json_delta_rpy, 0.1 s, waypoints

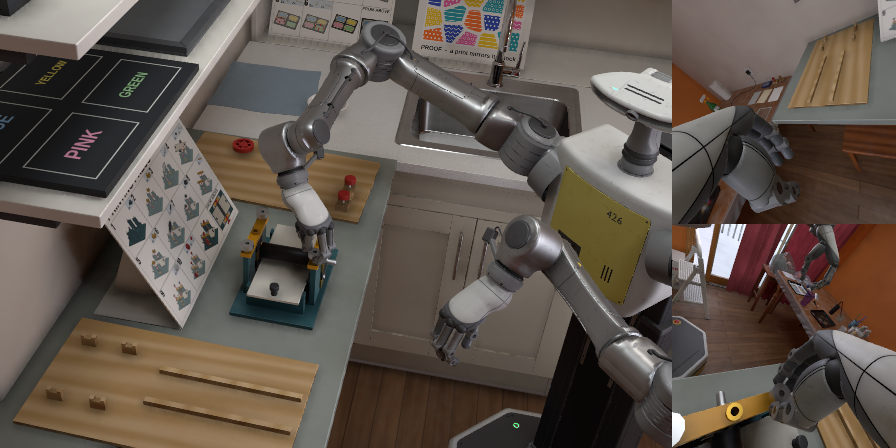R 575 -322 149, -1 0 -100, 0 100 0, 20, tips 16 32 134, 26 69 136, 7 68 135, -11 46 60. L 527 58 183, 0 -1 -100, -100 2 0, 30, tips 15 -28 134, 25 -74 135, 7 -73 135, -11 -74 131. Base. Camera 1345 787 1235, -48 -64 -60, -83 56 6

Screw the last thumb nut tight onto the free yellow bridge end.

{"right": {"position": {"x": 0.2, "y": -0.3, "z": -2.7}, "rotation": {"roll": 0.2, "pitch": -0.7, "yaw": -0.1}, "grip": 0.05, "thumb": {"thumb_x": -2.0, "thumb_y": 8.5, "thumb_z": -2.2}, "index": {"index_x": -0.8, "index_y": -4.8, "index_z": -1.2}, "middle": {"middle_x": -0.1, "middle_y": -3.7, "middle_z": -1.5}, "ring": {"ring_x": 0.0, "ring_y": -0.4, "ring_z": 0.2}}, "left": {"position": {"x": -0.4, "y": 0.0, "z": 0.2}, "grip": 0.29, "thumb": {"thumb_x": -0.1, "thumb_y": -0.1, "thumb_z": 0.0}, "index": {"index_x": -0.7, "index_y": -0.8, "index_z": 0.0}, "middle": {"middle_x": 0.0, "middle_y": 0.7, "middle_z": 0.1}, "ring": {"ring_x": 0.0, "ring_y": 0.1, "ring_z": -0.1}}, "base": {"forward": -0.8, "left": -0.2, "turn_left": 0.0}}
